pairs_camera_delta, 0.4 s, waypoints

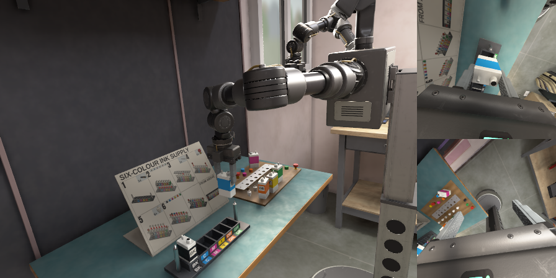R 496 -309 1487, 10 95 29, 89 -22 41, 110. L 62 138 918, 11 95 29, 78 10 -61, 51. Base. Camera 606, -10 -95 -28

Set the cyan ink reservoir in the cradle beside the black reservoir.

R: position x=+0 y=+0 z=+0 | L: position x=-103 y=+57 z=-115 rotation rx=-0.2 ry=+2.7 rz=+1.5 grip=-10 | base forward=+0 left=+0 turn_left=+0.0
